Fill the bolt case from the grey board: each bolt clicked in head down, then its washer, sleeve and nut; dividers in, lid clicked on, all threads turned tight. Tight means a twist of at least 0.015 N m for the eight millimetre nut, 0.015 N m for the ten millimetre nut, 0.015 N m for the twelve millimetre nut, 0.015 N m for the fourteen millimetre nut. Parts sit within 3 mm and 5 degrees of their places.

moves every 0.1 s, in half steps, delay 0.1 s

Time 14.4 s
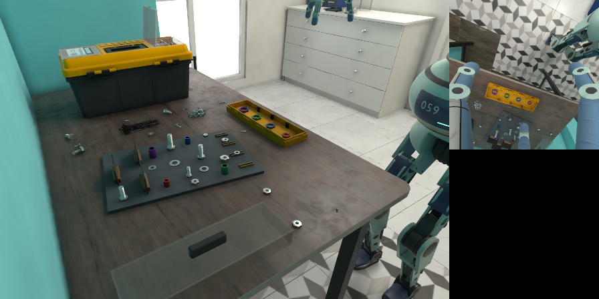C532 R580535509500600500540500408142t500418647i571541647m429541647e641429466

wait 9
R499500499t500501500i499500500m501500500
R494502486t500512500i490494500m510494500
R488506469
R480508449t500511499i491495499m509495499
R471510432t500507499i491495499m509495499
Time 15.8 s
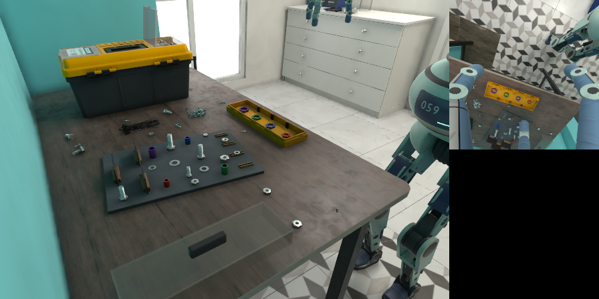C532 R578536505500600500540500408129t500428647i563536647m437536647e641429465

R467514420t500506500i490495500m510495500
R464516414t500505500i490494500m510494500
R461516408t500506500i489494500m511494500
R461514408t500507500i490494500m510494500
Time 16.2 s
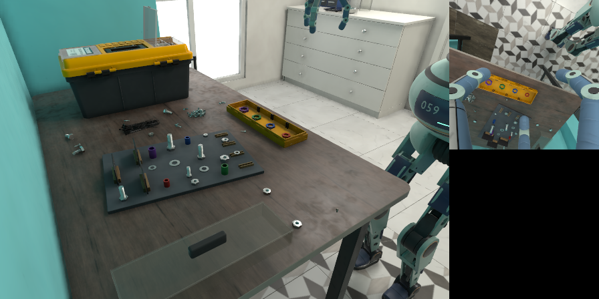C532 R570539486500600501540501408104t500437647i550529647m450529647e638430459

R461514408t500508500i490494500m510494500
R462516410t500508500i490494496m510494496
R462516410t500509500i490494493m510494493
R461516408t500509500i489494488m511494488
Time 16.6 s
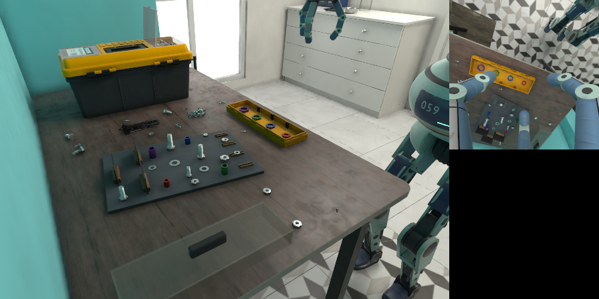C532 R563542469500600501540501408082t500445647i540523646m460523646e634431455

R462516410t500510498i489494489m511494489
R462514410t500512493i490494493m510494493
R461514411t500512490i491494497m509494497
R461516411t500512488i490494499m510494499
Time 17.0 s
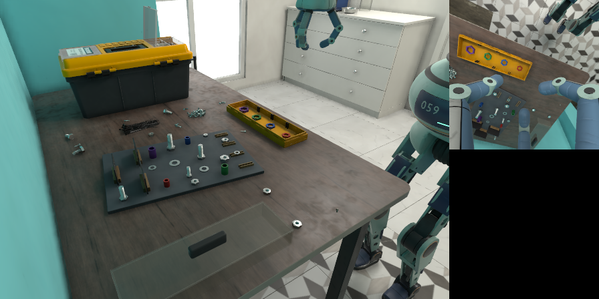C532 R553546446500600500540500408049t500460642i525515633m475515633e625437448

R462516413t500511493i495497500m505497500
R465514418t500508496i496498500m504498500
R471512427t500506499i498499500m502499500
R475510439t500505499
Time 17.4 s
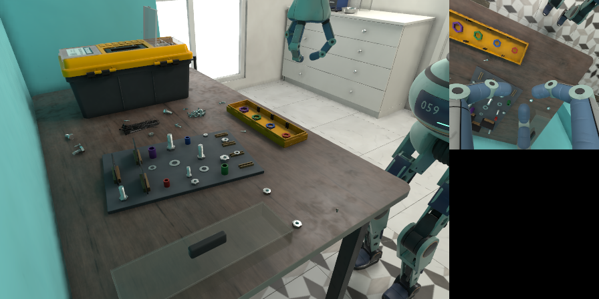C532 R545549428500600500540500408030t500473633i518510633m482510633e618443441

R478508454t500505500
R486506466t500504499i498499499m502499499
R493504482t500507497i492495495m508495495
R497500494500500500500t500502499i497498498m503498498
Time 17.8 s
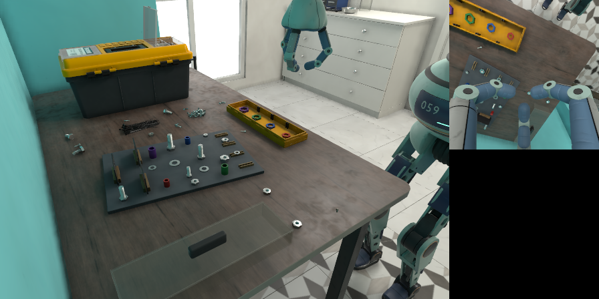C532 R541551418500600500540500408023t500478632i516509632m484509632e615446437

Rt500506497i492496495m508496495
Rt500499502i504503503m496503503
R501502501t500499502i505503503m495503503
R501512501e501510501
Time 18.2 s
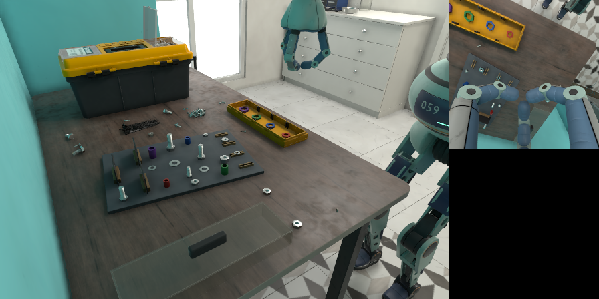C532 R541551418500600500540500408014t500482631i512507630m488507630e615446437

R504526501e503526500
R504538501e504546501
R501542501500500500500e504554501
R500552500e500556500
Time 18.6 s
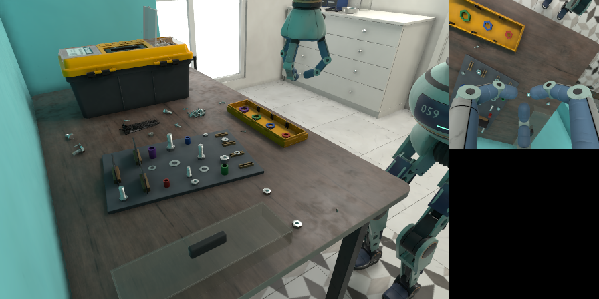C532 R542558419500600500540500408022t500481633i516509632m484509632e615455437

R499546499e501548501
R497538497e503544500
R499536499e503544500
R500536500e501542501
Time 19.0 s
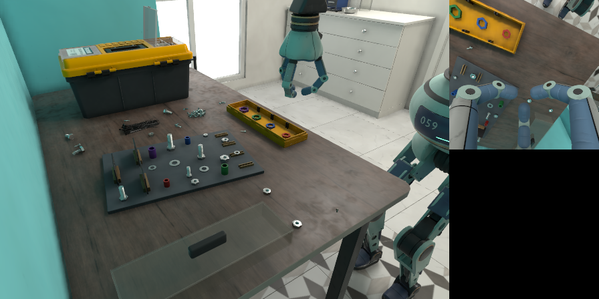C532 R542567418500600500540500408022t500481633i516510632m484510632e615463437

R499538501e501542501
R497538500e501542501
R499540499e500542500
R499538499e500540500
